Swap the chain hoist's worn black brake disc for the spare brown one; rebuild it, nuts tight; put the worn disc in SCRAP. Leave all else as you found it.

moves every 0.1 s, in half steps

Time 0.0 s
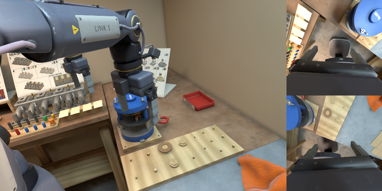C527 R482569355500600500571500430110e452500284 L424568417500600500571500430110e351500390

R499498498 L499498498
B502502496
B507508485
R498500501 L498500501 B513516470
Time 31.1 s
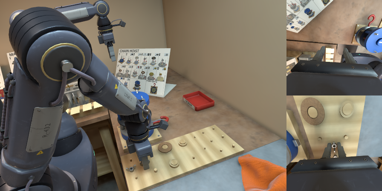C527 R477628366500600500530500405027e460509319 L447556474500600500530500405062e374500444

hold
hold
hold
R499490498
R499474498
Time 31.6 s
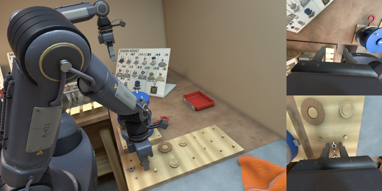C527 R478627365500600500530500405030e460509318 L447556474500600500530500405062e374500444

R499448503500510500500
R500422504500526500500
R500406512500544500500
R500402521500556500500
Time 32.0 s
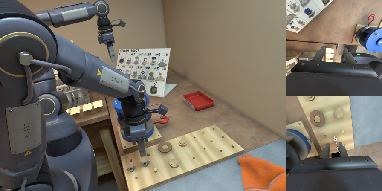C527 R478610368500600500507500400030e450504313 L447556474500600500530500405062e374500444

R503404533500568500500
R506406543500576500500
R506412552500580500500
R506422559500580500500
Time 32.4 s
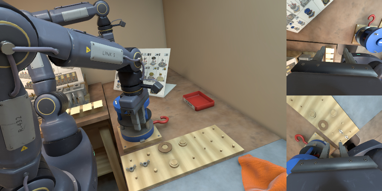C527 R479590378500600500452500413030e444501314 L447556474500600500530500405062e374500444

R509426569500580500500
R509434577500578500500
R509450582500570500500
R510464586500562500500
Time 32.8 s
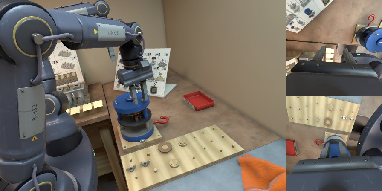C527 R481577395500600500412500452030e445501325 L447556474500600500530500405062e374500444

R509486573500548500500
R505510545502528499500
R502516520502514499500
R500508504
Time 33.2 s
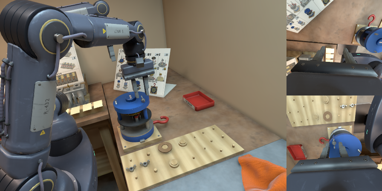C527 R482578405500600500405500470030e447504336 L447556474500600500530500405062e374500444

hold
hold
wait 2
R497514499
R497528499500502500500e512504500
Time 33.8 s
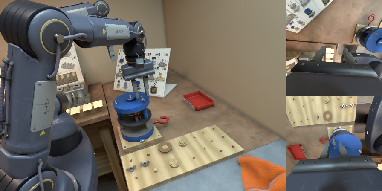C527 R482579405500600500405500470030e448504336 L447556474500600500530500405062e374500444

R499530498
R499520498500500500470
R499510498
R498502497
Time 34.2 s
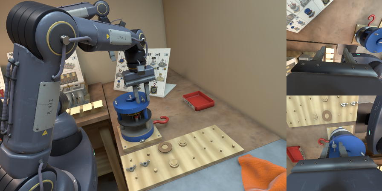C527 R482584405500600500404500471030e449505337 L447556474500600500530500405062e374500444

hold
hold
hold
hold
hold
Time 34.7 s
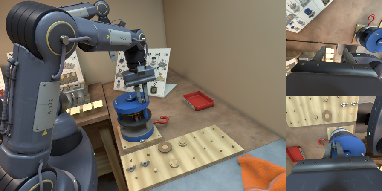C527 R482584405500600500404500471015e449505337 L447556474500600500530500405062e374500444

R499498498502496499500
R499498498502468499500
R499498498500434500500
R499498498500410500500
